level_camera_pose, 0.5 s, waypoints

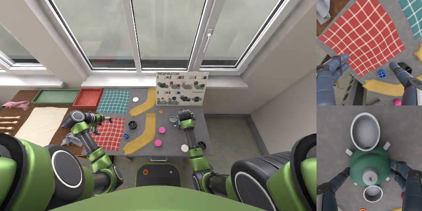R 190 844 385, 0 100 -1, -35 -1 -94, 82, tips 0 -49 145, 12 51 147, -12 49 146. L -380 749 300, 0 100 0, 71 0 71, 93, tips 0 56 145, 12 -54 146, -12 -54 146. Base. Head 0 57. Camera 1633, 0 84 54, 100 0 0
R548711346500600499465499406082t500500500i500500500m500500500 L405687325500600500571500571093t500500500i500500500m500500500 B500500500 E500500

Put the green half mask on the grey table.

R548711346500600500465500406091t500494500i500505500m500506500
